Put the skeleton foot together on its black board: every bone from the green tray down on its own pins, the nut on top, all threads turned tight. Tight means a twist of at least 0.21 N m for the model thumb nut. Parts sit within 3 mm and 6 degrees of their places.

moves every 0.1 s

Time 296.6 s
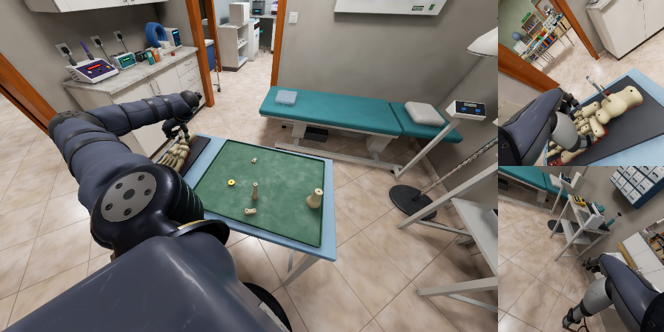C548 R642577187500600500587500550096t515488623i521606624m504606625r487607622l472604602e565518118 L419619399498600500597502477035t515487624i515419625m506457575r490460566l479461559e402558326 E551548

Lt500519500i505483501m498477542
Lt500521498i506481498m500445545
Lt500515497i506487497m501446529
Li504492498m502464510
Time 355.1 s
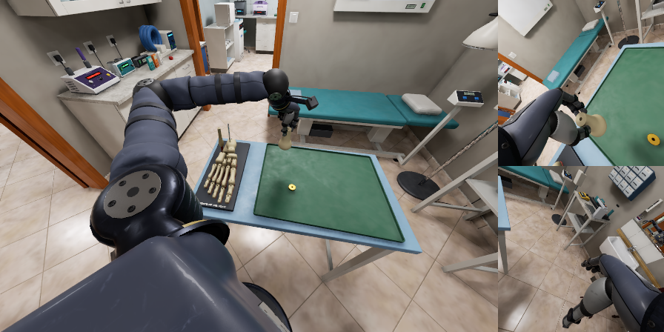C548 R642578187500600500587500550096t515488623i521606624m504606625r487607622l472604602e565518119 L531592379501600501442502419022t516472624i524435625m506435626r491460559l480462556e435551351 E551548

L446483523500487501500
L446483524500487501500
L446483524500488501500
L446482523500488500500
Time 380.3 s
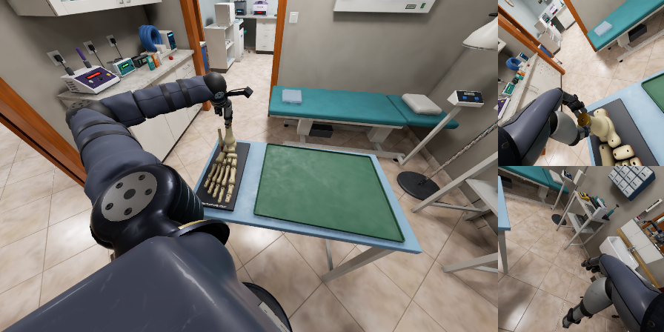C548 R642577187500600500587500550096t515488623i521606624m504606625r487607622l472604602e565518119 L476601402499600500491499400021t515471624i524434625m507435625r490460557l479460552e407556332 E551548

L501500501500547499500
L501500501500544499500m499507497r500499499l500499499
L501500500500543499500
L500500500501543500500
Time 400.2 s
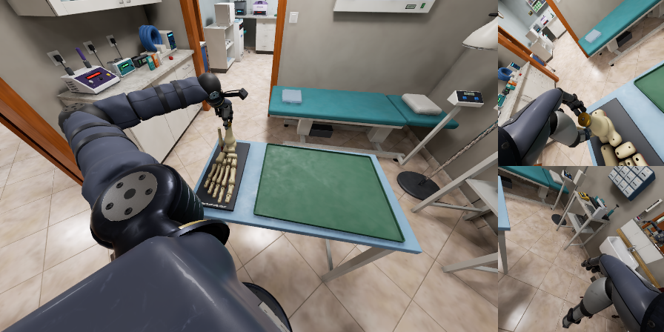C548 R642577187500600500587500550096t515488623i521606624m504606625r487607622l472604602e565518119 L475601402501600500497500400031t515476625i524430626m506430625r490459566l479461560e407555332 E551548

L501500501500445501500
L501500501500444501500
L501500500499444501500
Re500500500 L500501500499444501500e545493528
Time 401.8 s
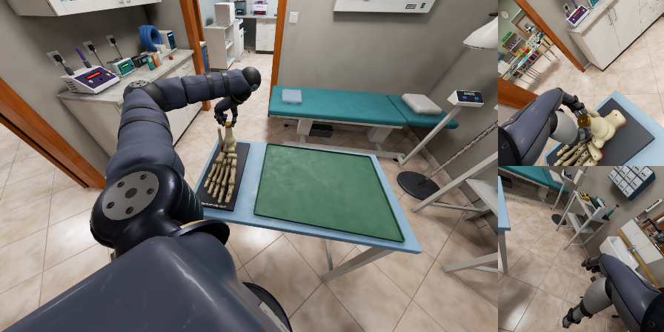C548 R642577187500600500587500550096t515488623i521606624m504606625r487607622l472604602e565518119 L476601402500600500595500468024t515474625i524436626m506435626r490459566l479461559e433551350 E551548

Lr500500497
Li498510497m499509497r500500497l501500497
Lr500500497
L499500500500507500500i498510497r500500497l500500498
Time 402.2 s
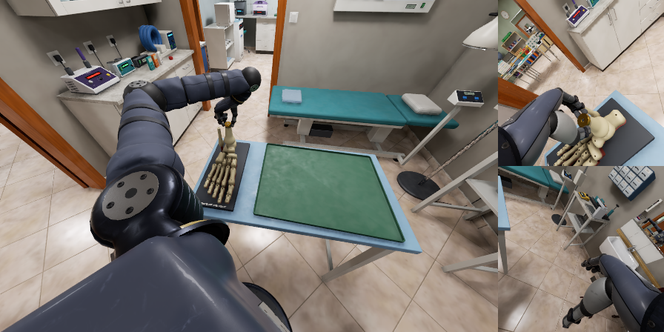C548 R642577187500600500587500550096t515488623i521606624m504606625r487607622l472604602e565518118 L476601402500600500595500468021t515472625i524436626m506435626r490460562l480461555e433551350 E551548

L499500500499527500500r500500497l500500498
L499500499500546500500
L499500499500554500500r500499497l500499498
L499500499500556500500
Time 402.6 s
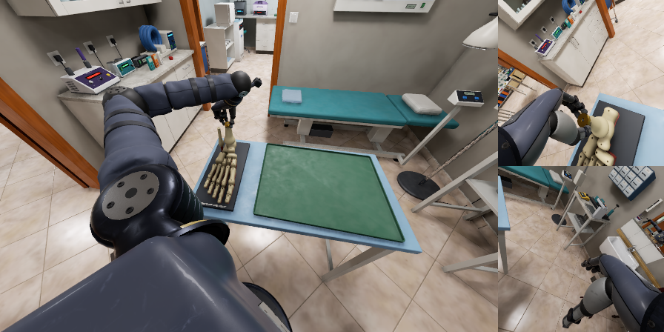C548 R642578187500600500587500550096t515488623i521606624m504606625r487607622l472604602e565518119 L476601402500600500563500422021t516472625i524436626m506436626r491460559l479461553e420553343 E551548

L499500499500556499500
L499500499500555499500t499481494r499499499l500499499e466509467
L499500499500552499500
L499500500500549499500
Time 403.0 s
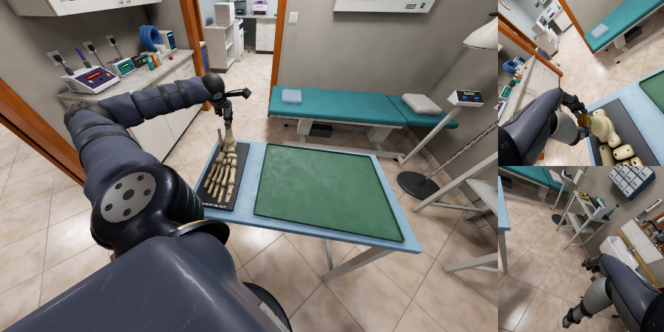C548 R642578187500600500587500550096t515488623i521606624m504606625r487607622l472604602e565518119 L475601402499600499496499400021t516471625i524435626m506435626r490458557l479460552e406556331 E551548

L499500500500546499500m500509496r500499499l500499499
L499500500500544499500
L498500500500543499500
L498500500500543499500
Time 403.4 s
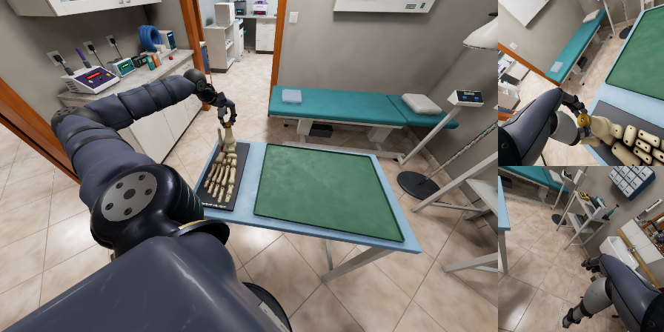C548 R642578187500600500587500550096t515488623i521606624m504606625r487607622l472604602e565518119 L475601402499600500429499430021t515471625i524435626m506435625r490458556l478458551e404556328 E551548

L499500500500543499500
L499500500500545500500
L499500500500550500500
L499500500499553500500
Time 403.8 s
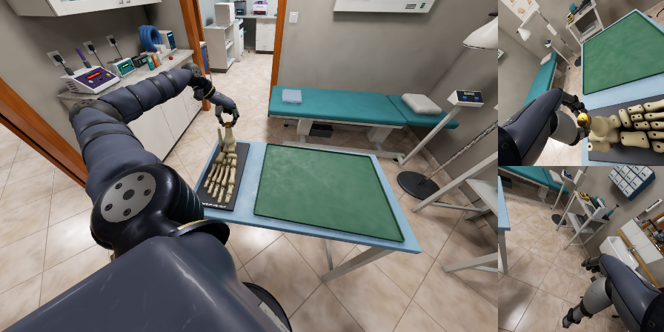C548 R642578187500600500587500550096t515488623i521606624m504606625r487607622l472604602e565518119 L475602402499600501401500490021t515471624i524435626m506434625r490458556l478458551e411555336 E551548

L499500501499555500500
L499500501499556500500
L500500500499555500500
Re500500500 L500500500499555501500e558491526
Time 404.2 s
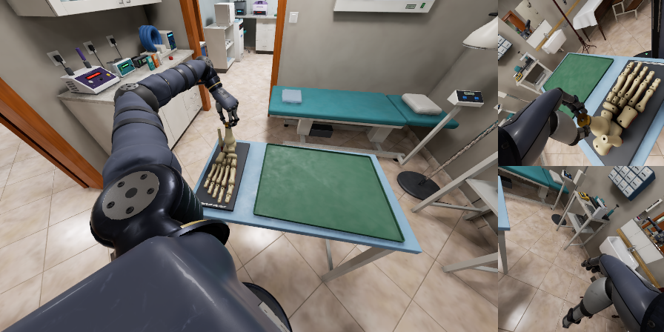C548 R642578187500600500587500550096t515488623i521606624m504606625r487607622l472604602e565518119 L475602403501600500424500565021t515471624i524435626m506434626r490458556l478458551e431552349 E551548

L500500500500556501500
L500499500500542501500
L501499500499519501500
R499499499
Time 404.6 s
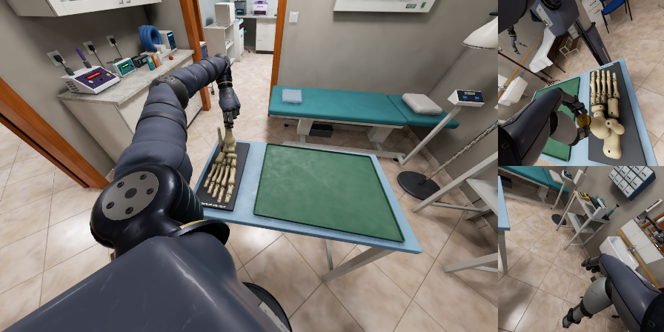C548 R642578187500600500587500550096t515488623i521606624m504606625r487607622l472604602e564518118 L475602403500600500472500596021t515471624i524436626m506434625r490458556l478458551e447550355 E551548

hold
hold
hold
hold
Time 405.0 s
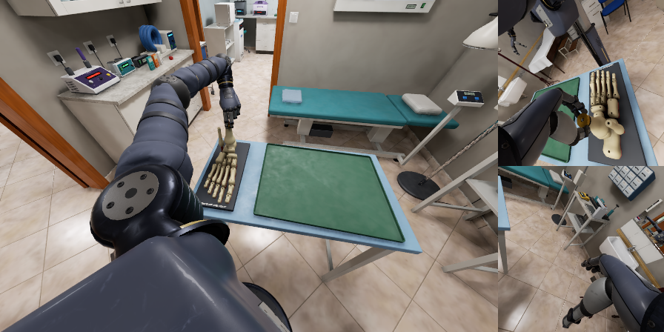C548 R642577187500600500587500550096t515488623i521606624m504606625r487607622l472604602e565518118 L476602403500600500472500596021t515471624i524436626m506434625r490458556l478458551e448550355 E551548

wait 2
Lt500487497i499508498m500507498
Lt500496499i500502499m500502499
Lt500501500i500499500m500499500
Lt500502500i500498500m500498500
Lt500503500i499497500m500497500
Lt500504500i500496500m500496500
hold
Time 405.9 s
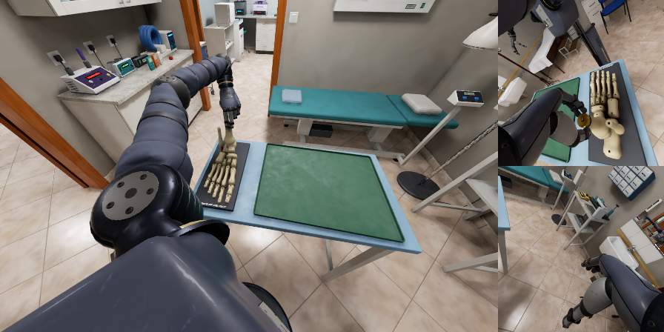C548 R642577187500600500587500550096t515488623i521606624m504606625r487607622l472604602e565518119 L476601403500600500472500596030t515476625i524431626m506430626r490458556l478458551e448550355 E551548

Li500497500m500499500r500502502l500501501
Lr500502506l501502505
Lt500499500i499500500r500500505l500501504
L499500500500495500500r500500503l500501503
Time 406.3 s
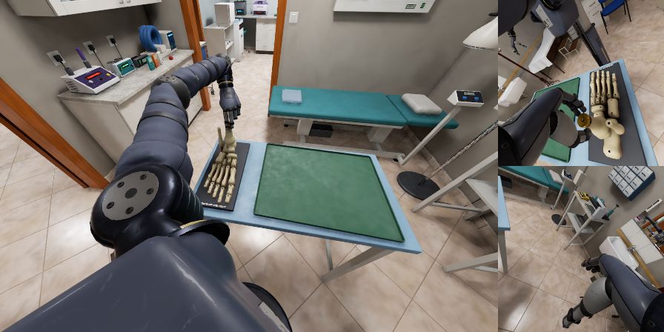C548 R642577187500600500587500550096t515488623i521606624m504606625r487607622l472604602e565518119 L476601403500600500472500596033t515477625i524429626m506430626r490459561l478460555e448550355 E551548

L499500500501475500500r500500502l500500502e477498494
L499500500501455500500r500500502
L498500499500446499500r500500503
L498499499500445499500l500500502
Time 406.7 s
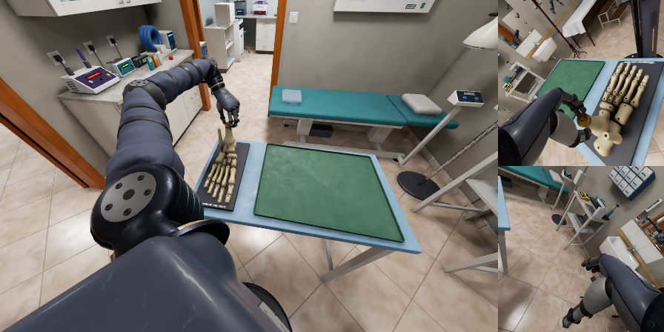C548 R642578187500600500587500550096t515488623i521606624m504606625r487607622l472604602e565518118 L475602403499600500420499560031t515476625i523430626m506430626r490459564l478460557e433551350 E551548

L499499499500444499500r500500502
L502499499500444499500r500500502
L502499499501445499500l501500501e458513466
L501498499501447499500r500501501l501500501
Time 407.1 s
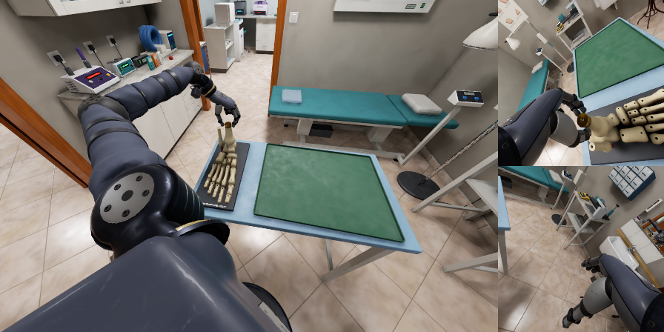C548 R642577187500600500587500550096t515488623i521606624m504606625r487607622l472604602e565518119 L475602403499600499400499493031t515476625i523430626m506430626r490459566l478460558e412555337 E551548

L499499499501450499500
L499499500501454499500l500501501e482504480
L500499500501456499500
R500501501 L502499500500457500500
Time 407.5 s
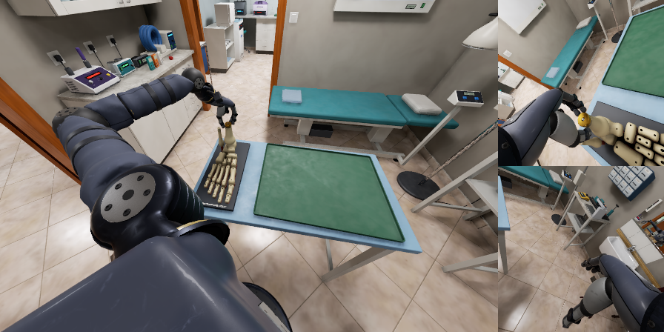C548 R642577187500600500587500550096t515488623i521606624m504606625r487607622l472604602e565518119 L475601403500600500428500430031t515476625i523430626m506430626r490460566l479461559e404557328 E551548

L501500499500457500500e501500500
L501500500500455500500
L501500500501453500500
L501501500500450500500
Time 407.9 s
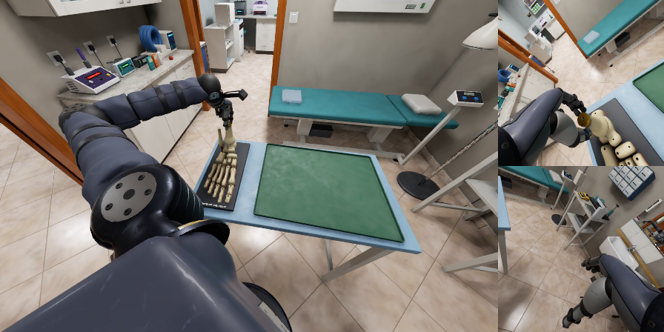C548 R642578187500600500587500550096t515488623i521606624m504606625r487607622l472604602e565518119 L476602402500600500495500400031t515476625i523430626m506430626r490460566l478461560e406556331 E551548

L501500501500447500500
L501500501500445501500
L500500501499444501500
L500500500499444501500
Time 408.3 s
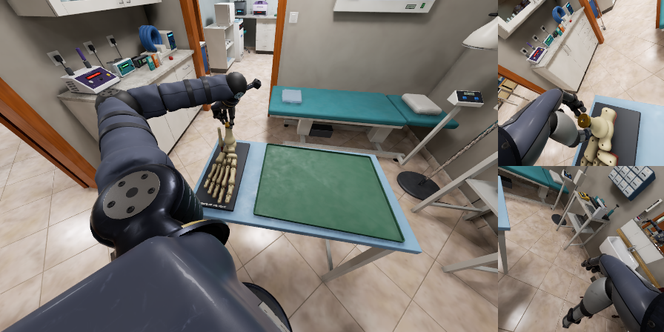C548 R642578187500600500587500550096t515488623i521606624m504606625r487607622l472604602e565518119 L475601403501600501569500427031t515476625i523430626m506430626r490460566l478461560e419553343 E551548

L501500500499444501500
L501500499499458501500
Re500501500 L501500499499480501500e517496508
hold
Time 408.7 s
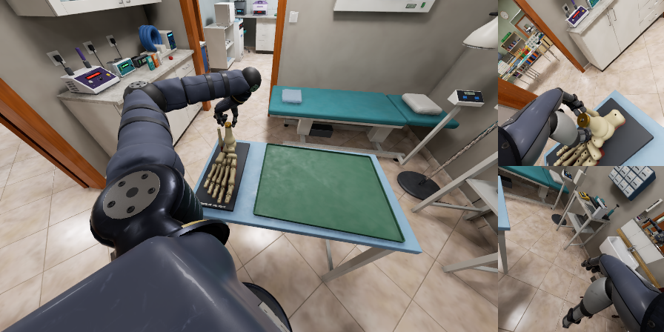C548 R642578187500600500587500550096t515488623i521606624m504606625r487607622l472604602e565518118 L476601402500600501595500468031t515476625i523430626m506430626r490460566l478461560e432552350 E551548

hold
hold
L500501500
hold
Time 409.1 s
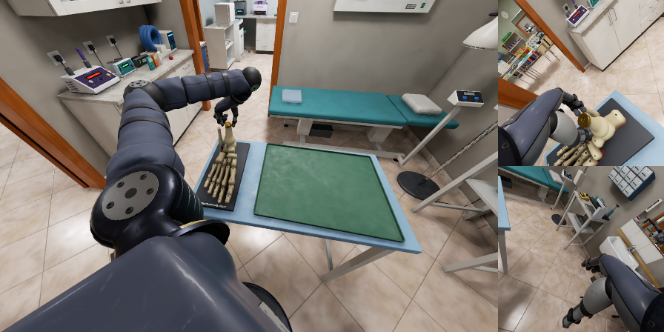C548 R642577187500600500587500550096t515488623i521606624m504606625r487607622l472604602e565518119 L476601402500600500595500468031t515476625i523430626m506430626r490460566l478461560e433551350 E551548

L500502500
hold
hold
Lt500498500i500503500m500501500
Lt500494500i500507500m500506500
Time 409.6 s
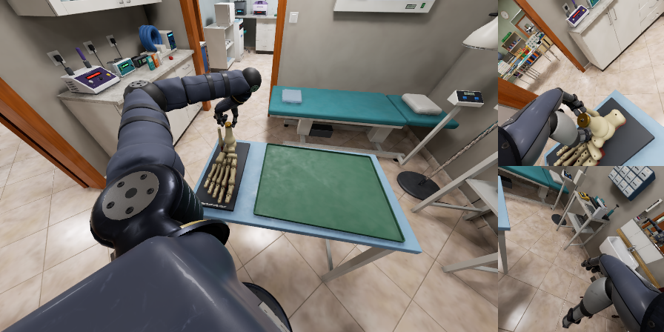C548 R642577187500600500587500550096t515488623i521606624m504606625r487607622l472604602e565518119 L476602402500600500595500468031t515476625i523430626m506430626r490460566l478461560e433551350 E551548

hold
Lt500494500i500503500m500506500
Lt500497499i500504499m500501499
Lt501490497i499507498m500504498r500500499l500499499
Lt502484495i499511497m500507497r500500497l501500497
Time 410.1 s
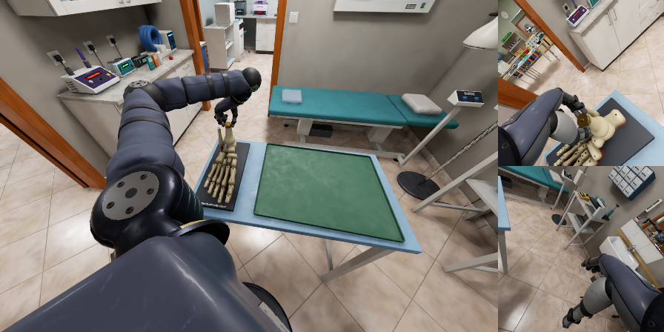C548 R642577187500600500587500550096t515488623i521606624m504606625r487607622l472604602e565518119 L476602402500600500595500468023t515472625i524434626m506434625r490460566l478461559e433551350 E551548

Lt502481494i498512496m500508496l501499497
Lm500508497r500500497
Lm500508497r500500497l501499498
Lr500500497l500500498
L500499500500514500500r500500497l500500498
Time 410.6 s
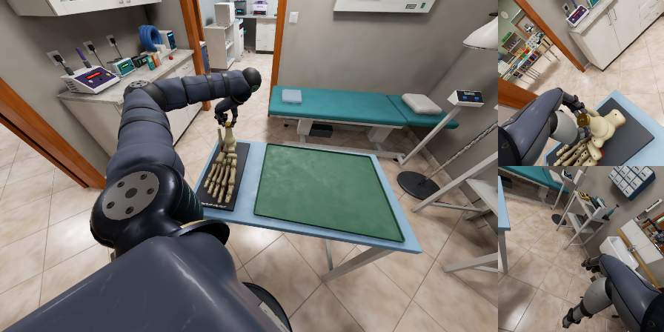C548 R642577187500600500587500550096t515488623i521606624m504606625r487607622l472604602e565518118 L476602402500600500595500468021t515471624i524435626m506435625r490460561l479460555e433551350 E551548

L500499500500536500500
L499499500500551500500r500499497l500499498
R499499499 L500499500500555500500
L500500500500555500500
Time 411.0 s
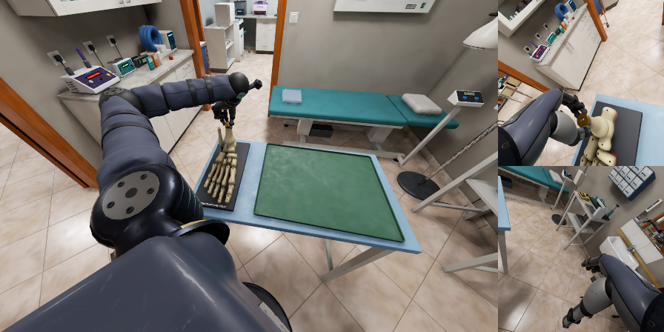C548 R642577187500600500587500550096t515488623i521606624m504606625r487607622l472604602e565518119 L476602402500600500564500423021t515471624i524435626m506435625r490460559l479460553e419553342 E551548

L500500500500555499500r499499498l500499498
L500499499500554499500e469508469
L500500499500551499500
L500500500500548499500t501482495r500498499
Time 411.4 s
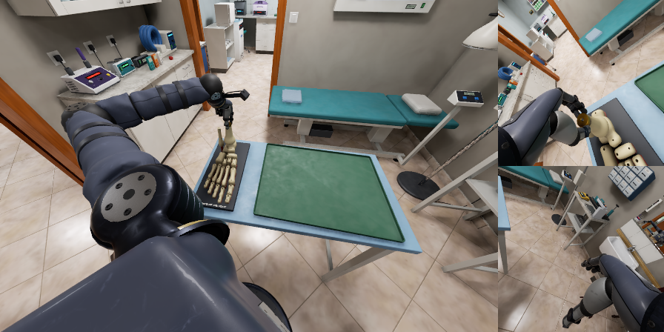C548 R642577187500600500587500550096t515488623i521606624m504606625r487607622l472604602e565518118 L476602402499600500489499401021t515471624i524435626m506435625r490459557l478458551e406556330 E551548

R501501500 L499499500500545499500
R501501500 L499499500500543500500
L500499500500542500500
L500499500500543499500
